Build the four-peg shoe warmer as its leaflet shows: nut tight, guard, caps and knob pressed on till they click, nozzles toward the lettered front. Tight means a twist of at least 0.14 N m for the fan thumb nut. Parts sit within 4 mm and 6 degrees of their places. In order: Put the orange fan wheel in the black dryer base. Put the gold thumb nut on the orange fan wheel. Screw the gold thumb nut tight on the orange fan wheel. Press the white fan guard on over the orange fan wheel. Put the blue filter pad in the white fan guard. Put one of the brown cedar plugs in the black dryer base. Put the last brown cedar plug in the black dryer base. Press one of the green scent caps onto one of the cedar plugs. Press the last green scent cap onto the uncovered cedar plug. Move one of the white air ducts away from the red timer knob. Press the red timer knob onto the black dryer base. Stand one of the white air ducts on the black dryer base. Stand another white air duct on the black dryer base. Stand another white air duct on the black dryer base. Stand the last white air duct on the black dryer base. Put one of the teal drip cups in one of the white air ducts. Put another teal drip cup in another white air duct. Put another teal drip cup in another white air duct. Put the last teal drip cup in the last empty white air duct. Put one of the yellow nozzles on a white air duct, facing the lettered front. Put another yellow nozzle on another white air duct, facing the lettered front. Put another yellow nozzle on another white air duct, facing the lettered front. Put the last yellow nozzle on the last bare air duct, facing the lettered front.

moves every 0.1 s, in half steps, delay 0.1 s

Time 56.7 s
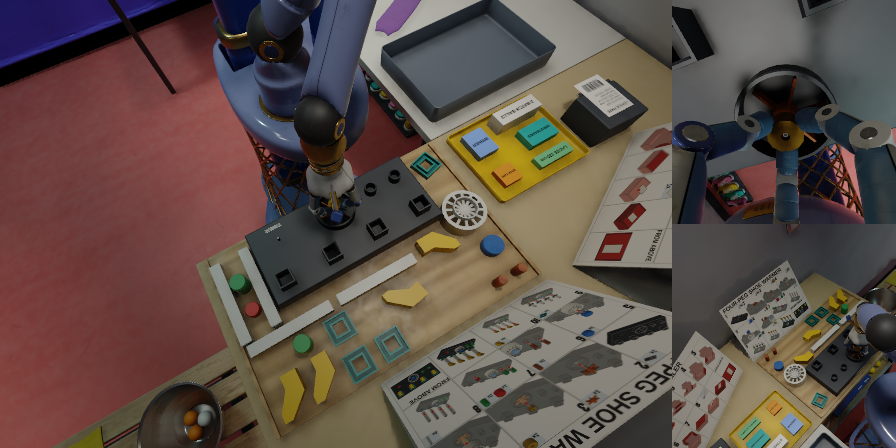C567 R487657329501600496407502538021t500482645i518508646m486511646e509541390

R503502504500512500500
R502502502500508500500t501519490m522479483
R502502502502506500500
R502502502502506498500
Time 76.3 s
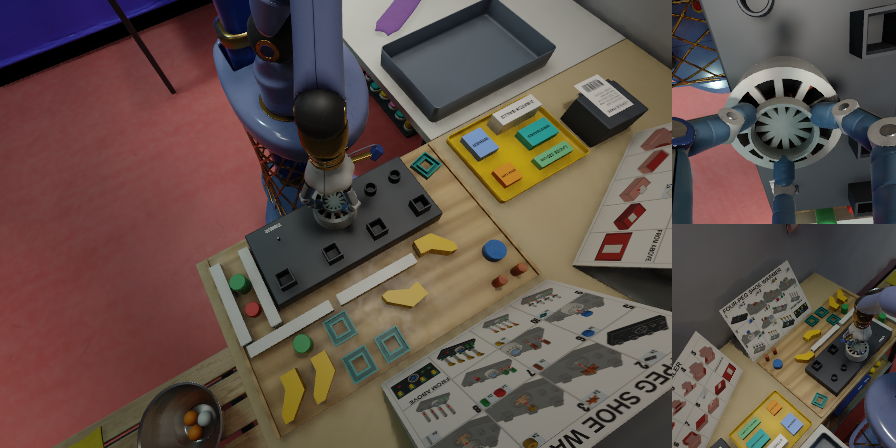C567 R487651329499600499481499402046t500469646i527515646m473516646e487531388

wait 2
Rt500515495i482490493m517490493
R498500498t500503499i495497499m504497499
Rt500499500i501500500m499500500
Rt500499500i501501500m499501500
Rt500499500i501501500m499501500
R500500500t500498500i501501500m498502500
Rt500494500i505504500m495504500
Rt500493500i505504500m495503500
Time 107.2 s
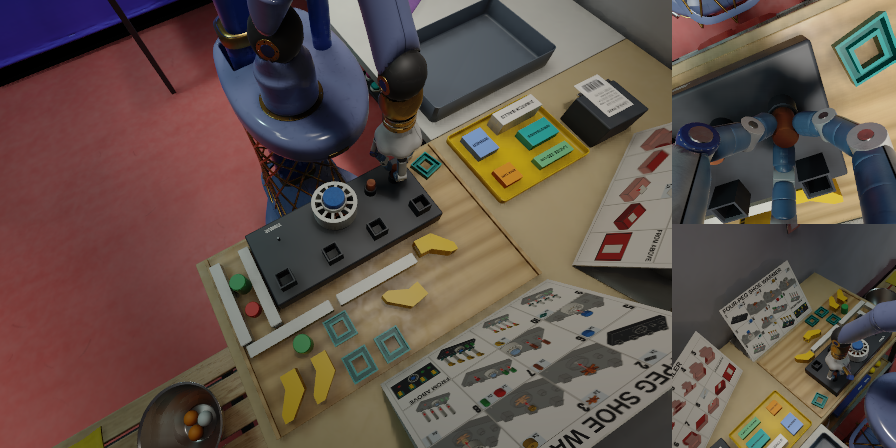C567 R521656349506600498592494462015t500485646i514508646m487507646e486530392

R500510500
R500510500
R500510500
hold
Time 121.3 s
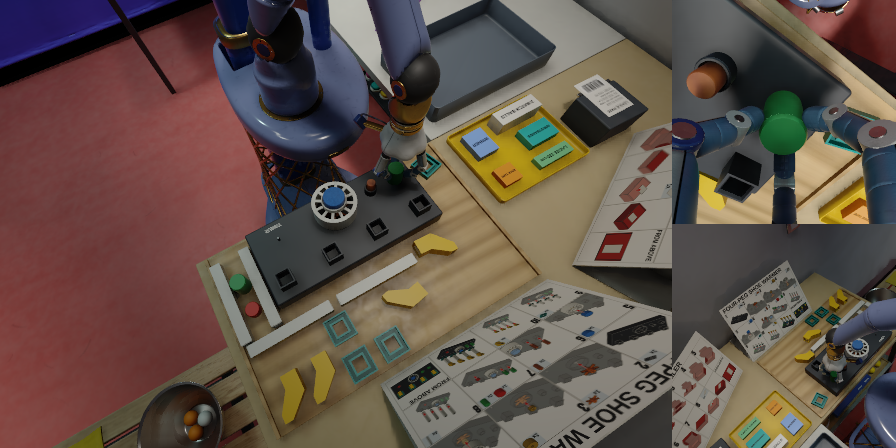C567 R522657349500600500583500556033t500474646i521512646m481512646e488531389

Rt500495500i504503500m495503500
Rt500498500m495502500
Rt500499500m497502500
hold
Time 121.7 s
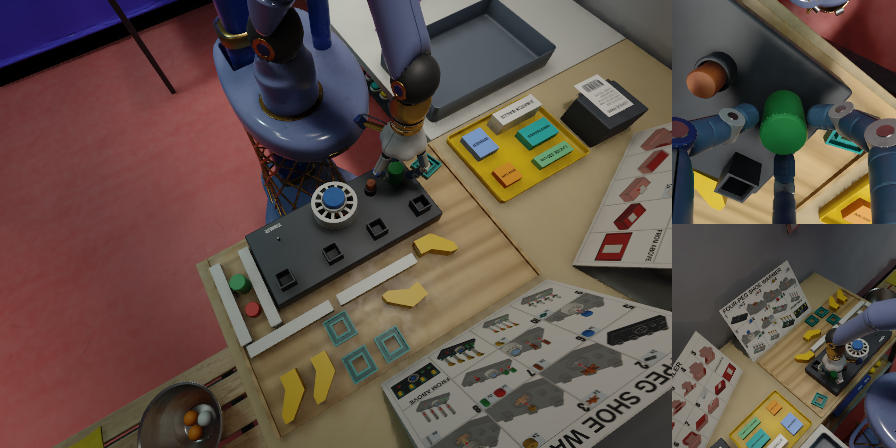C567 R522657349500600500583501556042t500470646i525515646m476514646e488531388

Rt500500501
Rm499500501
R498490500
R495476497
R477462483
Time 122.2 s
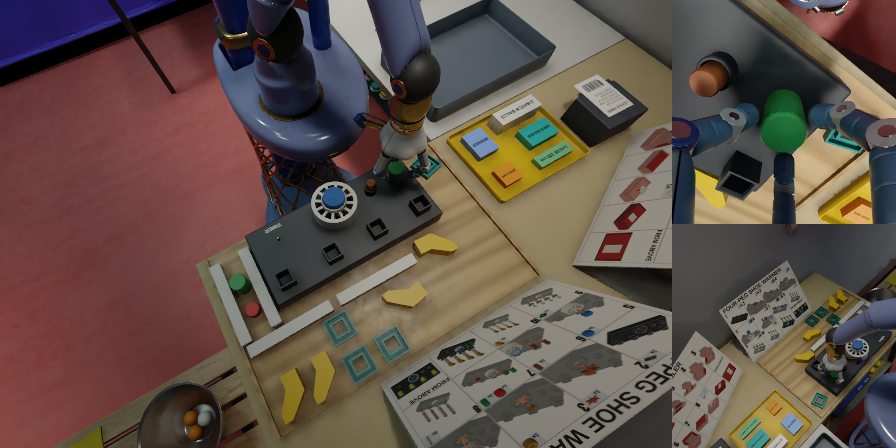C567 R522656349500600500583500556044t500470647i526515646m474515647e487530389

R455452466t500499500i501501501m499500500
R435450451
R419452439i501500500
R408460434
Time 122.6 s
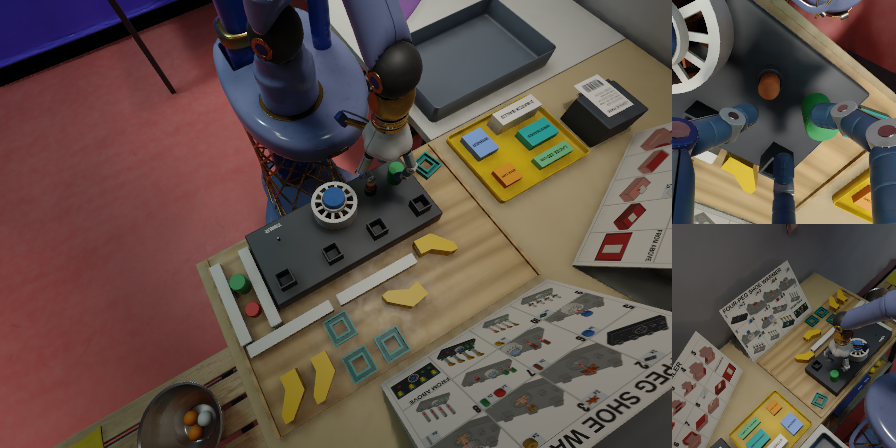C567 R511645341500600500583500556046t500469647i526516647m473515647e478528391

R404470435
R400482435498508502500
R398492435500518502500
R398504435500532502500
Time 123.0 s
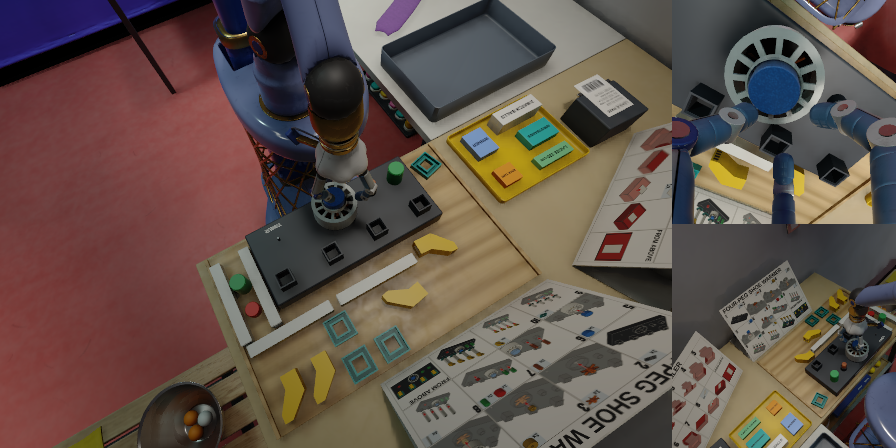C567 R490640327500600500585500553046t500469647i527515646m473515647e471527390

R398514437501550504500
R398520437501566504500
R400526437500576502500e529526429
R402532437498572502500
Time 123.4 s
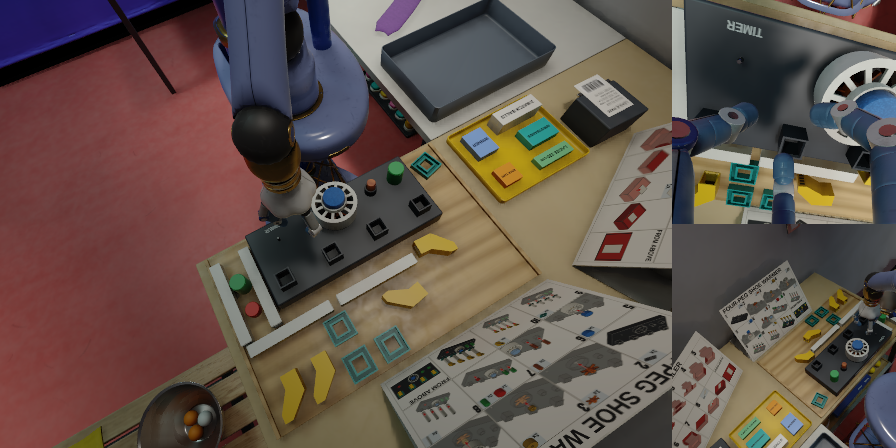C567 R465644312500600502600500507046t500469647i527515646m473515647e476531375

R404534435498562502500
R404536435498544500500
R408540434498524500500
R417544441
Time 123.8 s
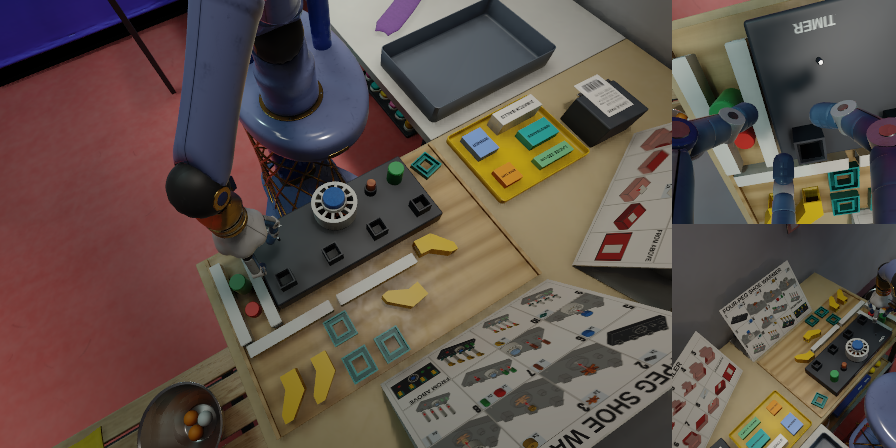C567 R445651298500600502596501474046t500469647i527515646m473515647e475541356

R433544451498504502500
R457540468
R482534484496500501500
R495522497
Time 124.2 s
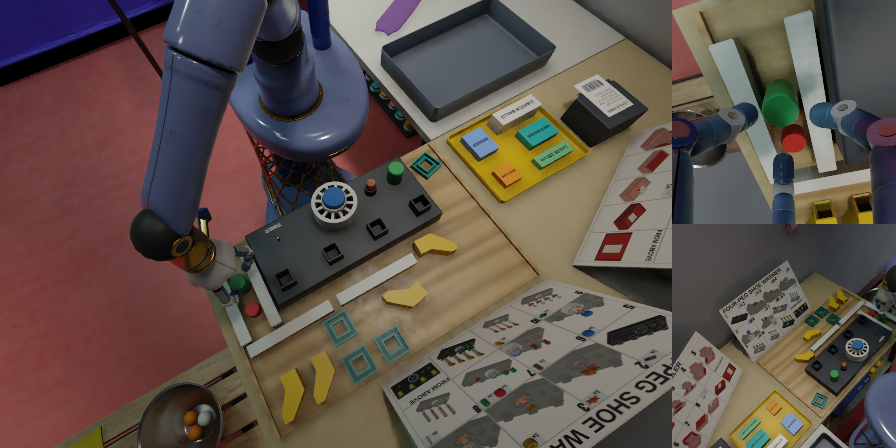C567 R435659290499600502596501472046t500469647i527515646m473515647e471547347

hold
hold
hold
R500506502
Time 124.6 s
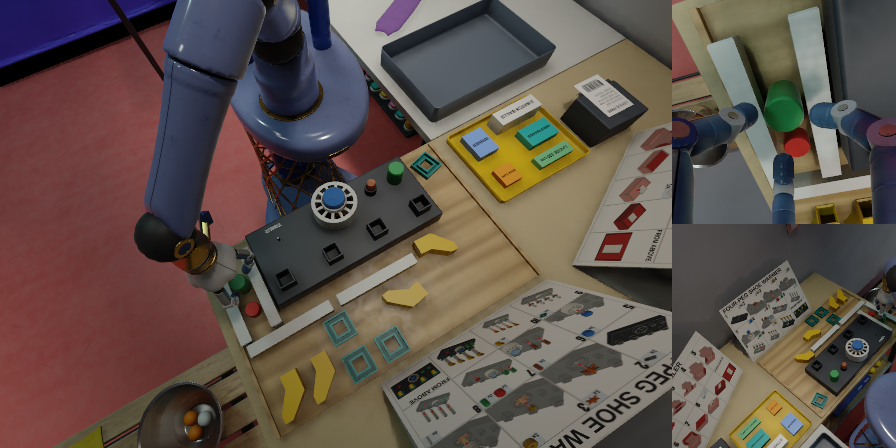C567 R435661290499600500596501472046t500469647i527515646m473515647e470548345

R500514502502500500500
R500524502e506514487
R498530502
R500524500
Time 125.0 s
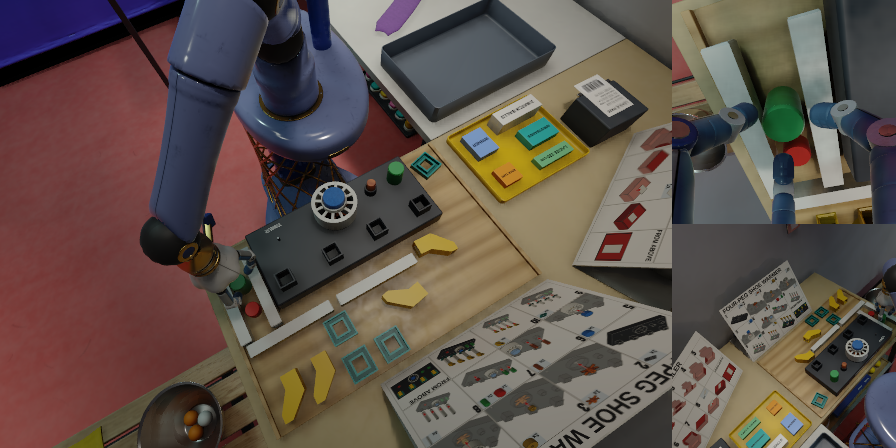C567 R435665291499600501596501472046t500469647i527515646m473515647e471550344

R500516500
R500508500
hold
hold
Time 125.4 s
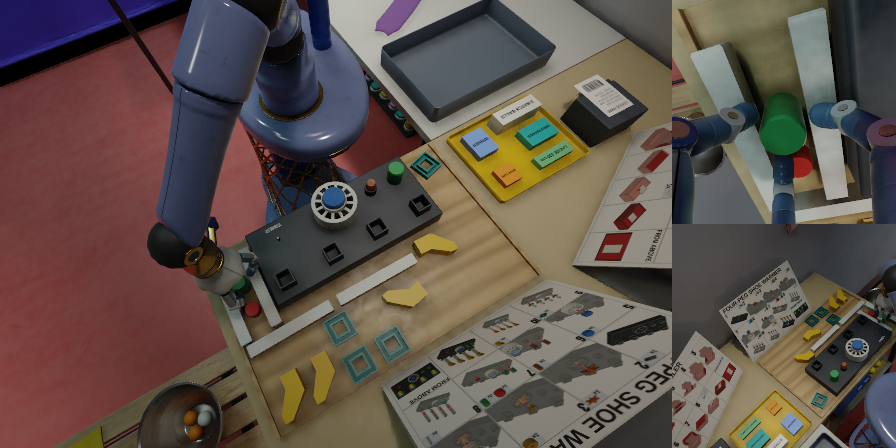C567 R435668291499600501596501472046t500469647i527515646m473515647e471552342

R500500500t500504500i498499500m503499500
Rt500506500i496498500m505497500
Rt500506500i496498500m505497500
Rt500506500i496498500m505497500
Rt500506500i496498500m505497500
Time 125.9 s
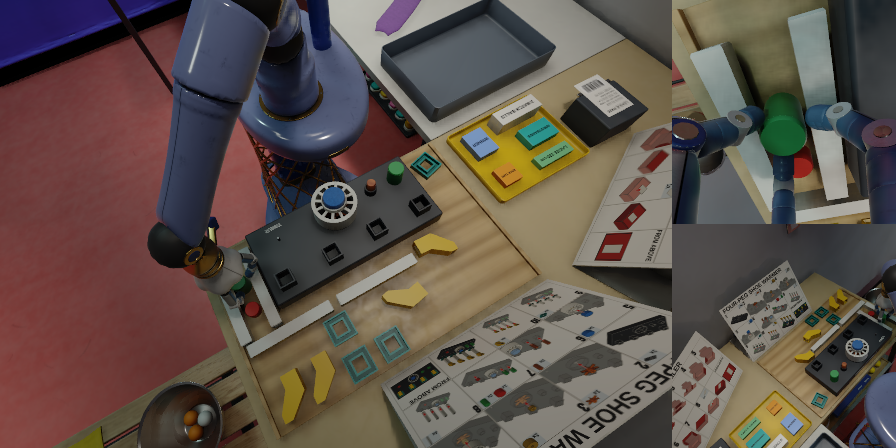C567 R435668291499600501596501472034t500476647i523513646m478512647e471552342

Rt500503500i496498500m505497500
Rt500502499i499499500m503499499
Rt500510495i489494495m512493494
Rt500518491i480488489m522487487
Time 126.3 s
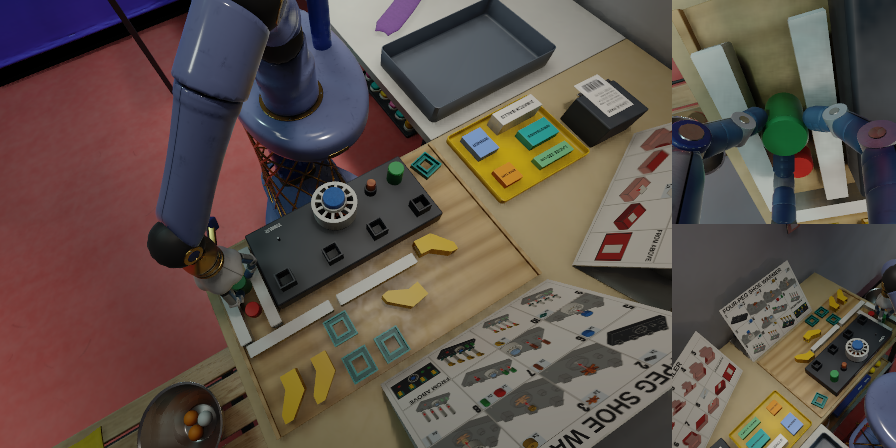C567 R435668291499600501596501472031t500477647i521512647m480512648e471552342

Rt500523488i474485483m527484482
Rt500522489i475485484m526484483
R500496500i475485485
R500484500t500519491i479487488m522485487
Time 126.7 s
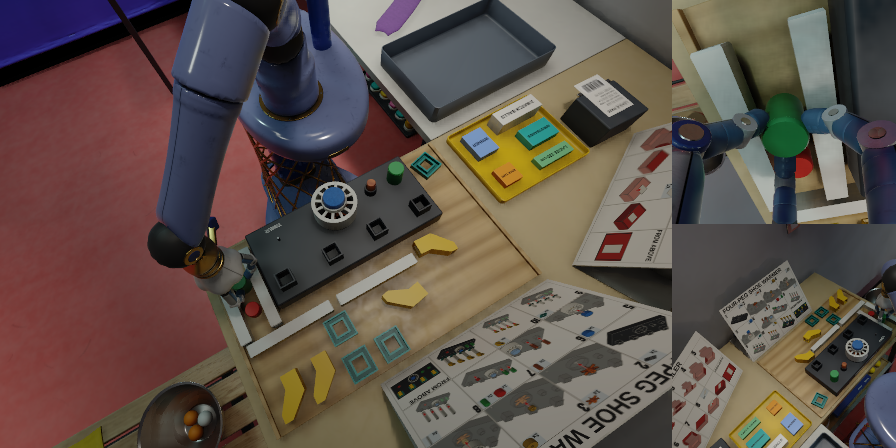C567 R435668291499600501596501472028t500479646i520512645m481512646e471552342

R500466500t500515493i483489491m517487490
R507438505
R518418514500498502500
R541418531500492502500t500517492i482488490m519487489
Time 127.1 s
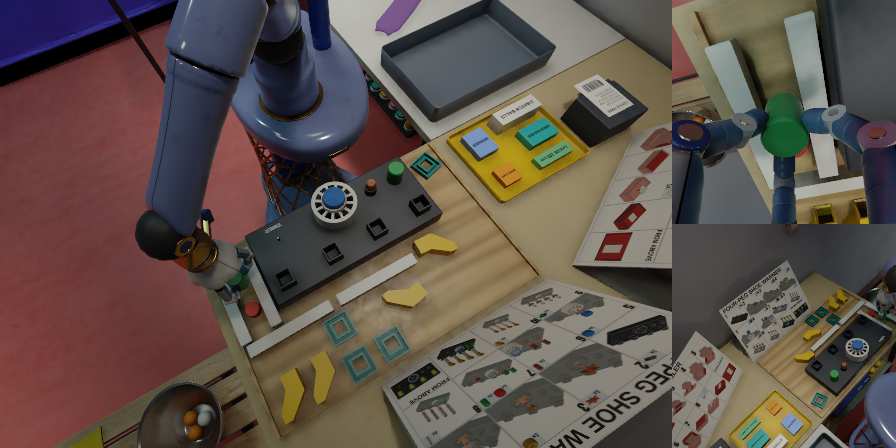C567 R436658292499600501596501472028t500479646i520512646m481511646e471548346

R565430547502486500500t500519491i480487489m522486487e525448577
R583444561502476500500t500521490i477486487m524484485e522450586
R595456570504466499500t500522489i476485486m525484484e513454591
R599464571506454499500m525483484
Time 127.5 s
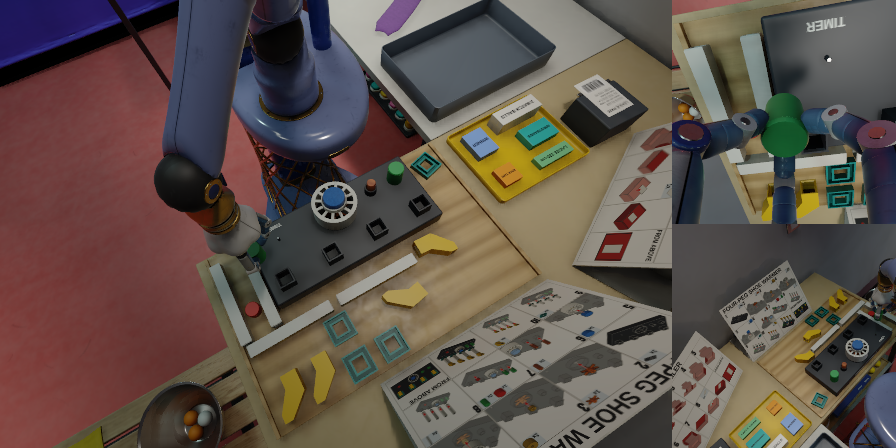C567 R451644302498600500599502486028t500479646i520512645m481511646e475536363

R601468571506444501500
R603470570506432501500
R602472569506424499500
R604474566504424497500
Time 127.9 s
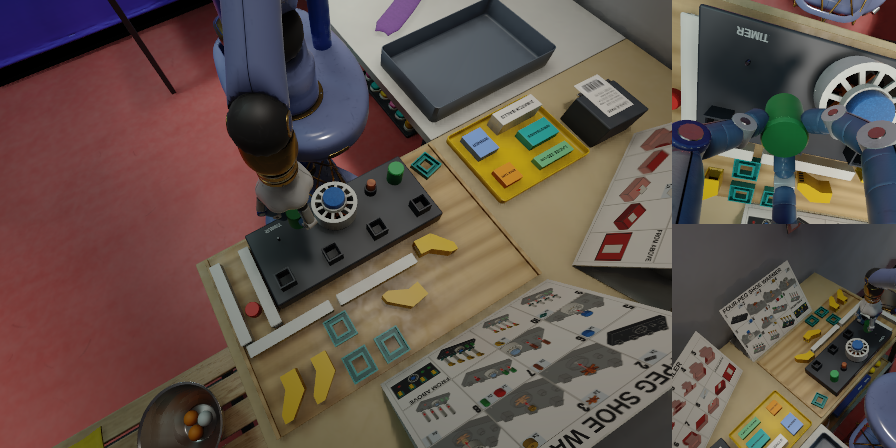C567 R473637317497600502595502530028t500479646i519512645m481511646e473529382

R606478566501426496500
R606494568501434496500
R600512569501444496500
R587534563502456498500
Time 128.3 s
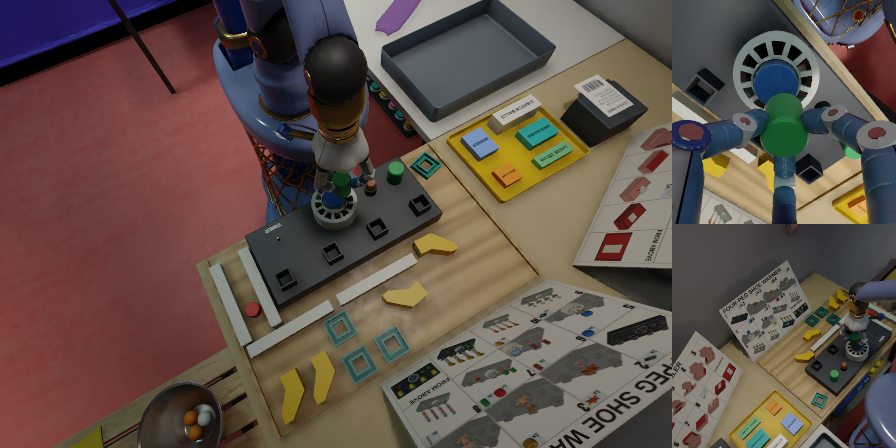C567 R495634331498600502568500573028t500479646i519512645m481511646e468526392

R570546555502470498500
R543546534502482498500
R518536516502490498500i477484486m524482484
R505522505502494498500
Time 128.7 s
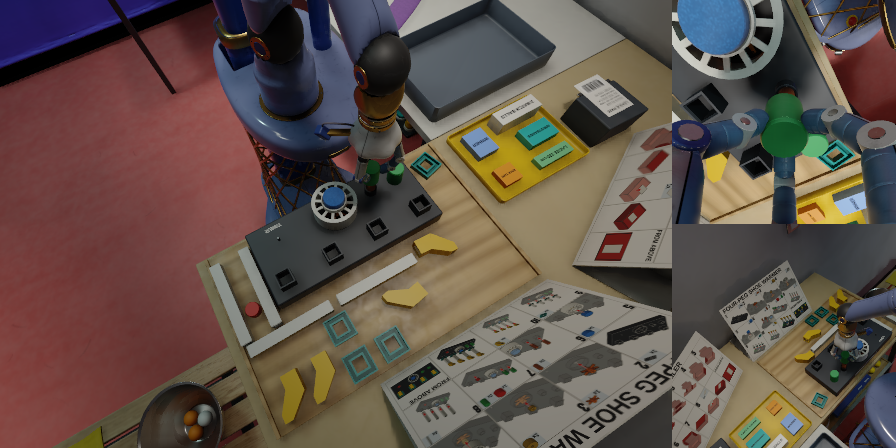C567 R507643341498600502552499585028t500479646i519512645m481511646e473527392

hold
hold
hold
hold
R500504500498500500500
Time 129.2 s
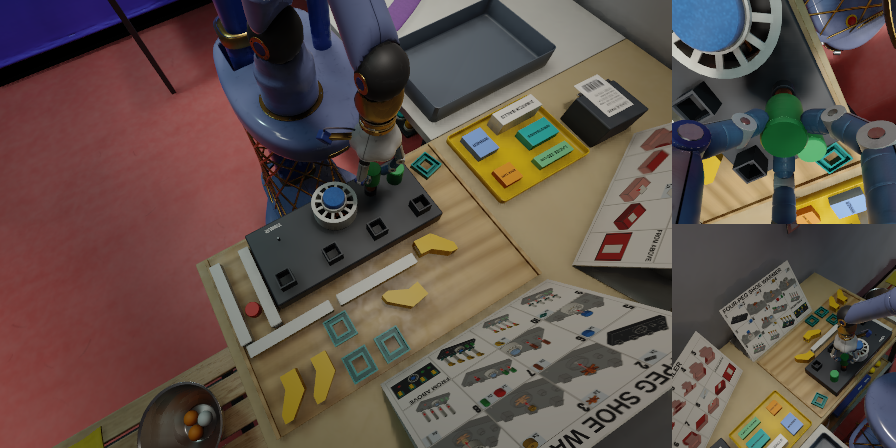C567 R508644341499600502550499586028t500479646i519512645m481511646e474527391

R500508500
R500510502498500500500
R500512502
R500512500i478483486m524482484
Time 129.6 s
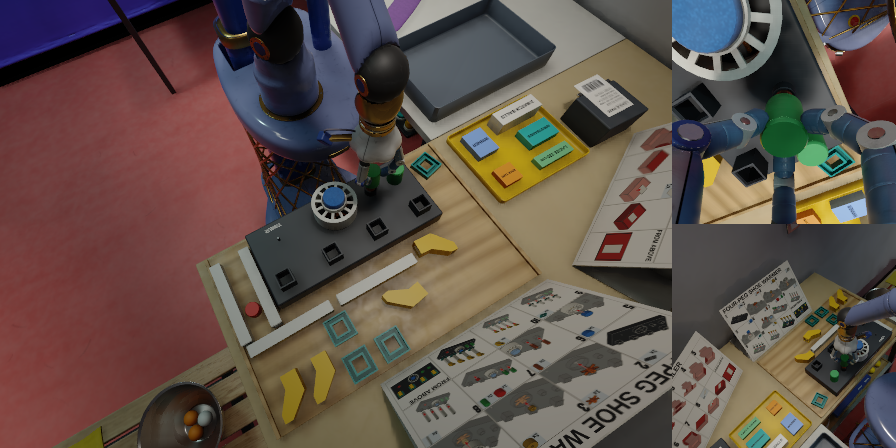C567 R508646341498600501550500586028t500479646i519512645m481511646e475527390

R500510500
R500510500
R500510500t500521490i480484488m522483486
R500512500t500516493i486488492m516486490
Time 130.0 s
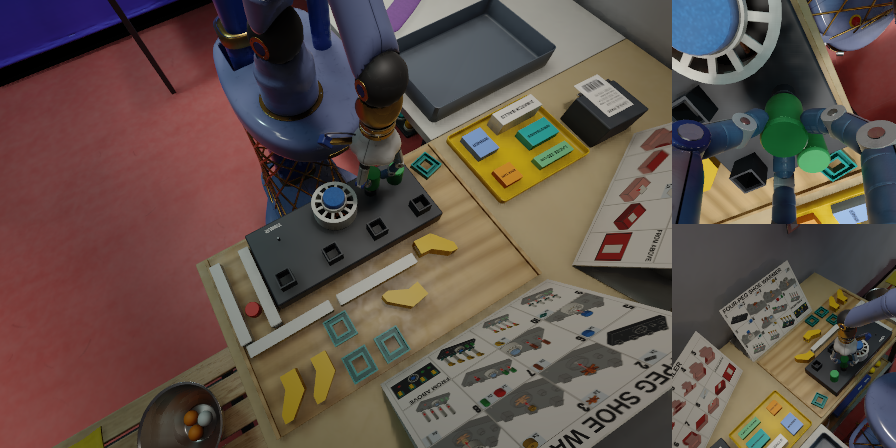C567 R508649341499600501550500586028t500479646i519511645m481511646e477528389

R500512500
R500510500
R500510500t500517492
R500510500
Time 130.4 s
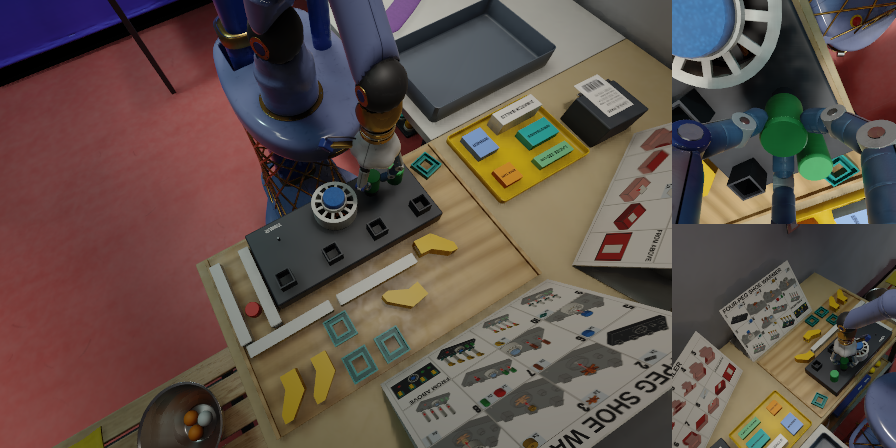C567 R508651341498600501550500586028t500478647i520511645m481511646e478528388

R500510500
R500510500
R500510500
R500510500
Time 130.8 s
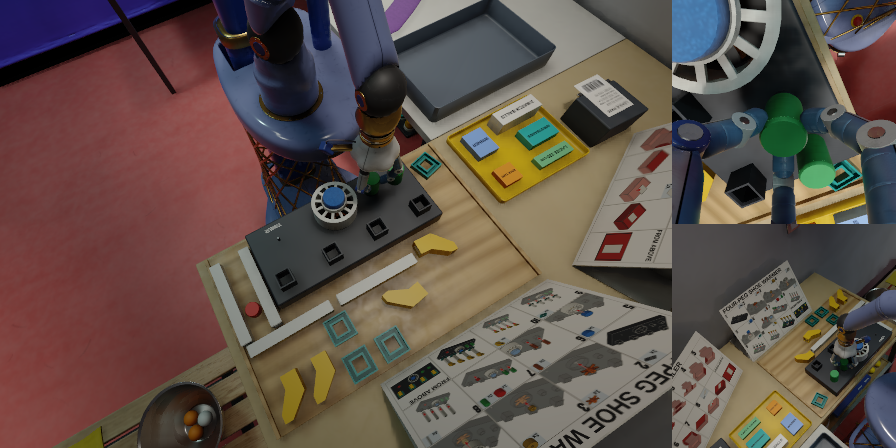C567 R508654342498600501550500586028t500478647i520511645m481510646e480529387

R500512500
R500512500
R500512500
R500510500
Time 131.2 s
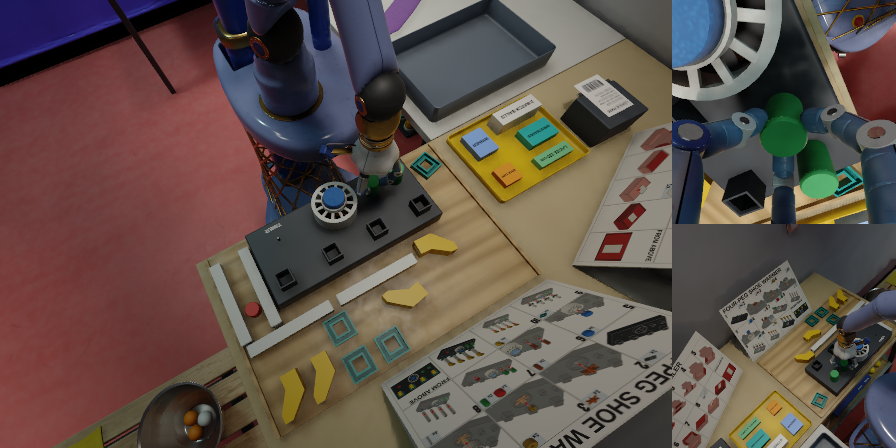C567 R508656342498600501550500586028t500478647i520511645m481511646e482530385

R500510500t500518492m515486491
R500514500t500520491i483486491m518484489
R500516498t500522489i481485489m520483487e516506496
R500500500t500523489i475486486m526486484
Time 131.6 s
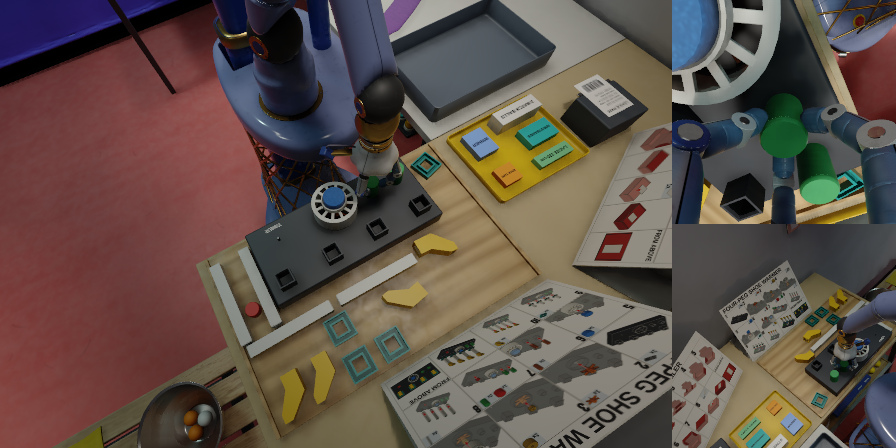C567 R507657342499600501550500586028t500478646i520511645m481510646e483530385

R502498500t500522489
hold
Ri476485485m525484484
hold
hold
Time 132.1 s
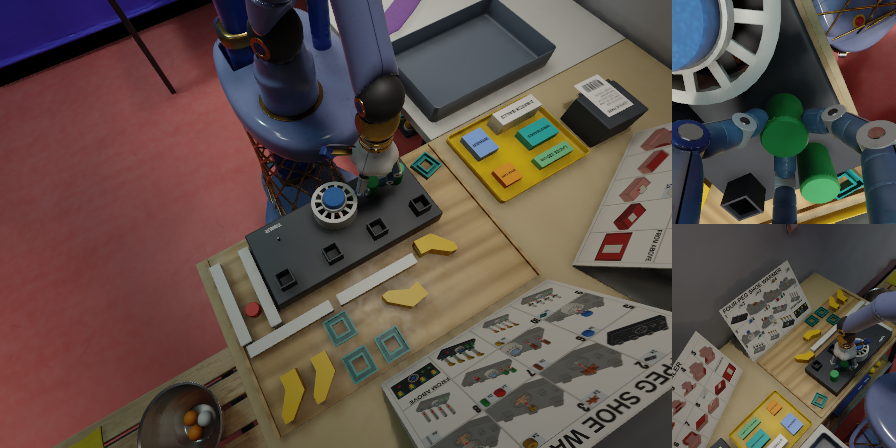C567 R507657342498600501551500586029t500477647i520512646m481512646e483530385

Rt500516493i482489491m518488490
Rt500505498i494497498m506496498
Rt500499500i501500500m500501500
Rt500499500i501501500m499501500
Rt500499500i501501500m499501500
Rt500498500i501501500m498501500
Rt500494500i504502500m495502500
Ri505503500m495502500
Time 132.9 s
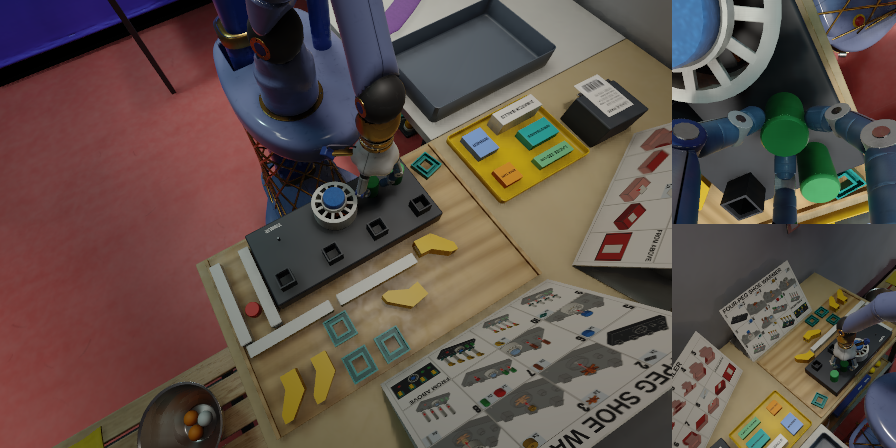C567 R508657342498600501550500586035t500475647i523513646m480513646e483530385

Ri503502500m496502500
Ri501500500
hold
Rm499500500
R500496498
R498482498500506500500
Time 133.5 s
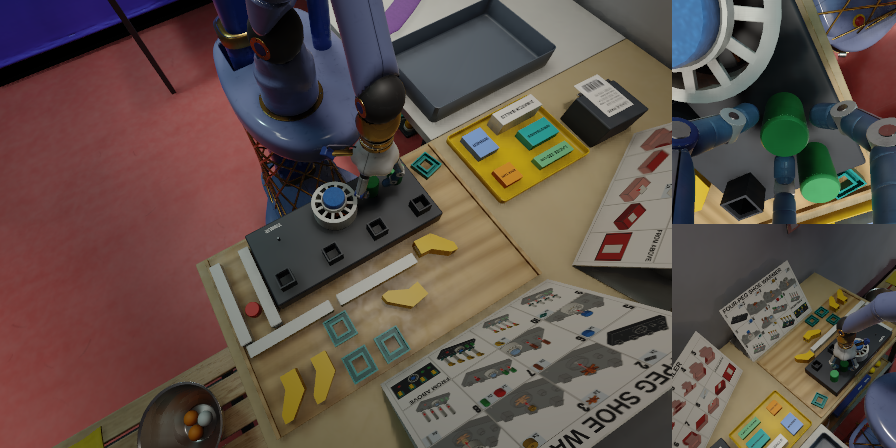C567 R508657342498600501550500586044t500470647i526515646m475515646e483530385

R496466499500514500500
R485442492498528500500
R467426480498544500500t500499500i501501500m499501500
R438430460498564500500
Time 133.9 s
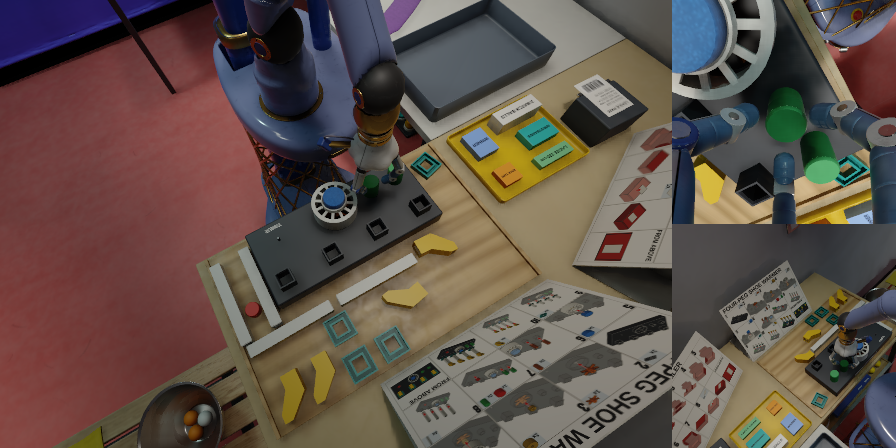C567 R506650341499600500560501580044t500470647i526515646m474515646e477528389

R418446445496580503500
R415466441494590503500
R419484443492596503500
R428496445492598503500
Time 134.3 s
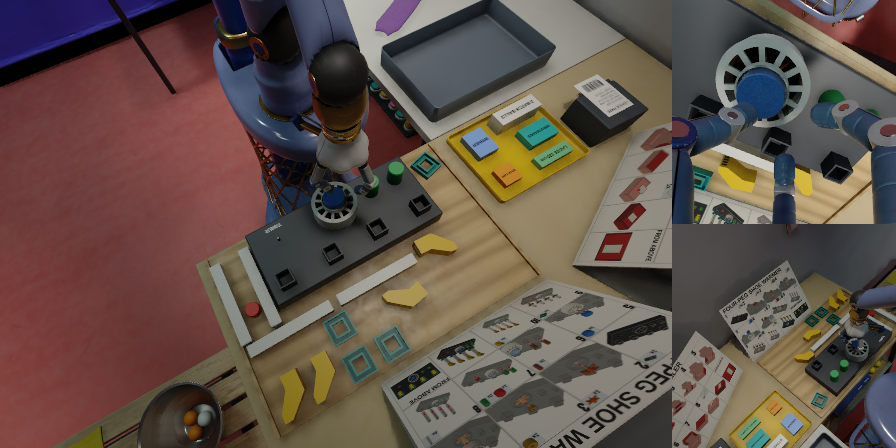C567 R491638330498600498593502536046t500469647i527516646m473516646e468526393

R434504449490598503500
R439506452490598501500
R441508456490596497500
R443512453489596495500
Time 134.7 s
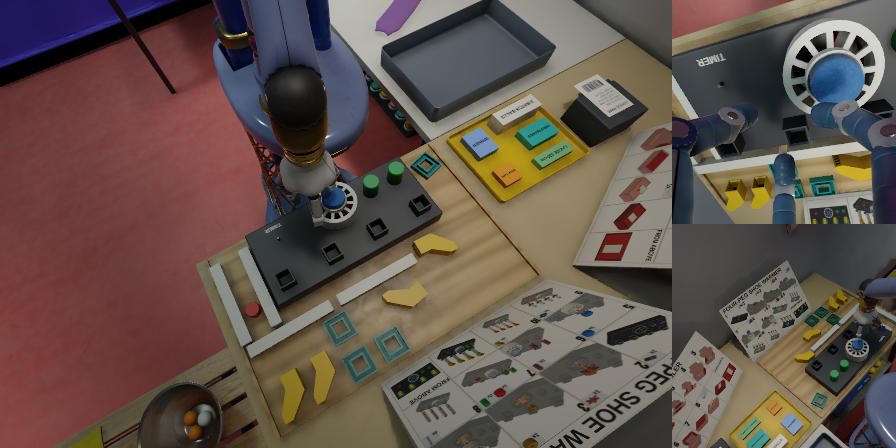C567 R476638319494600494593503464046t500469647i527516646m473516646e470527388

R445514455491596495500
R445514453495596493500
R443516453497596490500
R440518450499594490500
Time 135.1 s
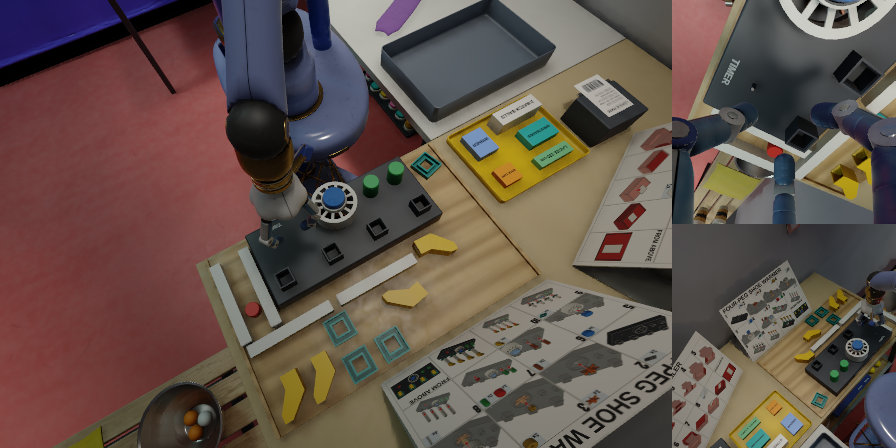C567 R464641309494600493544497410046t500469647i527516646m473516646e475530379

R436520448501596490500
R431526443503596490500e520546412
R427532440503594492500
R422542432501588494500
